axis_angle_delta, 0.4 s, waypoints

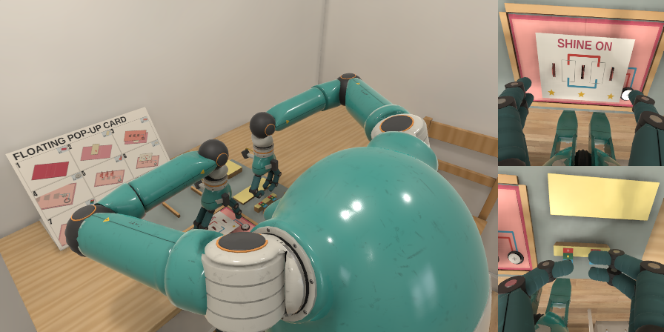R 372 -170 910, -1 -3 -100, 12 -99 3, 17, tips 0 -18 130, 12 17 131, -12 16 131. L 362 29 907, 1 2 -100, 1 -100 -2, 126, tips 0 74 145, 12 -73 147, -12 -73 146. Base. Camera -159 411 1528, 60 -58 -55, -71 -70 -3

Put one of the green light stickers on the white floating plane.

right position: 0.3 2.0 -1.8; rotation: -0.75 0.11 0.65 0.6; thumb: 0.0 0.0 0.0; index: 0.0 0.0 0.0; middle: 0.0 0.0 0.0
left position: 0.4 2.7 4.0; rotation: -0.45 -0.07 -0.89 12.2; gripper: 9.6; thumb: 0.0 -1.7 0.0; index: 0.0 2.0 0.0; middle: 0.0 2.2 0.0
base: 0.0 0.0 0.0
